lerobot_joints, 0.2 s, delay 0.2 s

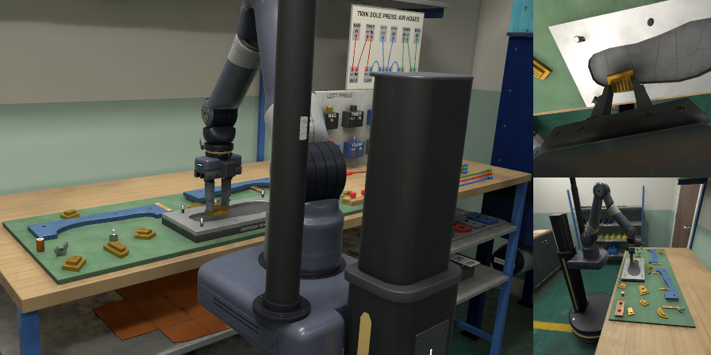R joints 8 30 108 0 42 -16, 416 -49 75, 0 0 -100, 13 -99 0, 37. Torso joints 522. Base. Camera -617 653 457, 75 -62 -24, -63 -78 4
{"j1.pos": 7.9, "j2.pos": 30.1, "j3.pos": 107.7, "j4.pos": 0.3, "j5.pos": 42.4, "j6.pos": -15.6, "grip.pos": 34, "t1.pos": 522.0, "forward.pos": 0.0, "left.pos": 0.0, "turn_left.pos": 0.0}

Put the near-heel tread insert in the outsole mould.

{"j1.pos": 7.9, "j2.pos": 30.6, "j3.pos": 107.6, "j4.pos": 0.2, "j5.pos": 42.0, "j6.pos": -15.4, "grip.pos": 24, "t1.pos": 522.1, "forward.pos": 0.1, "left.pos": -0.1, "turn_left.pos": 0.0}
